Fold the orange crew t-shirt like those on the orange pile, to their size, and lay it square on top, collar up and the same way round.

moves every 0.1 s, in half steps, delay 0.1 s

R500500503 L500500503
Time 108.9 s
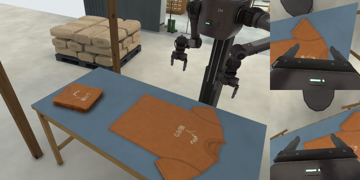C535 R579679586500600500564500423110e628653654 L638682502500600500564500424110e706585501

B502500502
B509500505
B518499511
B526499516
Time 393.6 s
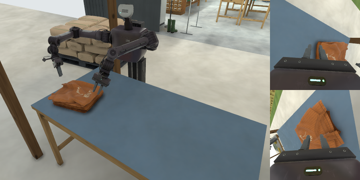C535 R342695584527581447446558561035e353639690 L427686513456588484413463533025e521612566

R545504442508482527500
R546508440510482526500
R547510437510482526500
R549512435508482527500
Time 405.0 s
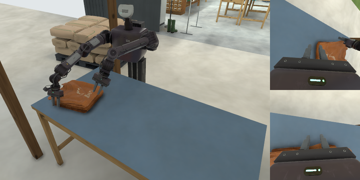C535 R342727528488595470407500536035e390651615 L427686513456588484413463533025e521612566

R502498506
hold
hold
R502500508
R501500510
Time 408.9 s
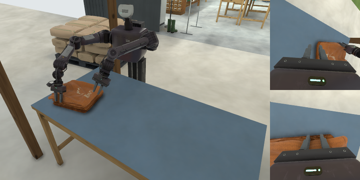C535 R343727542489595470407500536035e369642633 L427686513456588484413463533025e521612566

R496502489
R495502485
R494500481
R493500479
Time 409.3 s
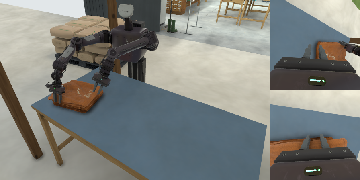C535 R342727539489595470407500536035e372643630 L427686513456588484413463533025e521612566

R492500475
R490500474
R490502480500502500500
R494494481
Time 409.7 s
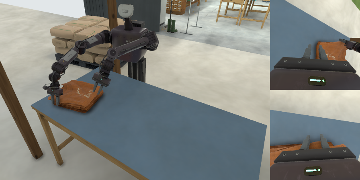C535 R339728533489595470407500536035e382647621 L427686513456588484413463533025e521612566

R498484488499498503500
R503482497e498488501
R502484506498500501500e482478510
R502482508498502501500e481480508
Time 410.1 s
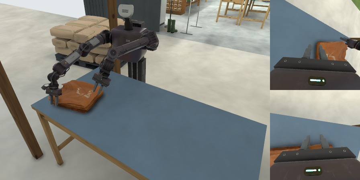C535 R339725530488595470406500535035e389650616 L427686513456588484413463533025e521612566

R504476507e484480509
R507472508498500501500e479480513 L503500501
R509468508e476474518
R507468508498500501500e476476518
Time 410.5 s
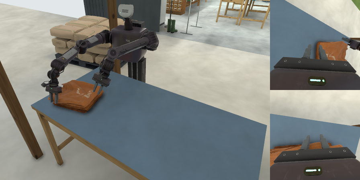C535 R340720531488594468407500536035e384645619 L427686513456588484413463533025e521612566

R507468508
R509468510
R509468508498500501500
R509470510
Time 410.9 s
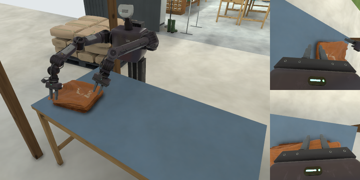C535 R341712532487594467407500536035e379640623 L427686513456588484413463533025e521612566

R509474510
R509476510
R512480511
R512480513
